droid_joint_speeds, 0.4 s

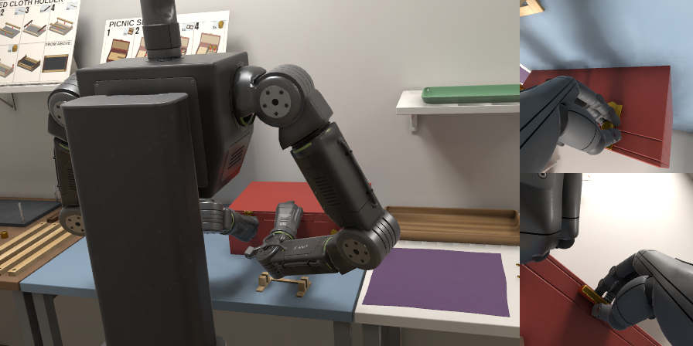R joints 2 31 -64 97 -100 -69 119, 427 -100 926, 93 2 -36, 36 1 93, 5, tips 12 28 103, 20 44 104, 4 45 105, -8 36 47, -18 35 43. L joints 18 26 -79 111 -38 -67 -50, 414 24 907, 97 24 -3, -15 68 72, 3, tips 14 -30 104, 20 -43 104, 6 -48 105, -9 -36 47, -18 -35 43. Torso joints 839. Base. Camera -895 -493 1468, 90 32 -29, 31 -95 -8

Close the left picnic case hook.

[-0.04, 0.03, 0.00, 0.07, -0.01, -0.02, -0.03, 0.87, -0.007, -0.037, 0.011, -0.001, 0.012, 0.002, 0.001, 0.024, 0.007, 0.000, 0.000, 0.000, 0.000, 0.000, 0.000, -0.02, 0.02, 0.02, 0.01, -0.01, 0.05, 0.08, 1.00, 0.000, 0.000, 0.000, 0.000, 0.000, 0.000, 0.000, 0.000, 0.000, 0.000, 0.000, 0.000, 0.000, 0.000, 0.000, 0.000, 0.000, 0.000, 0.000]
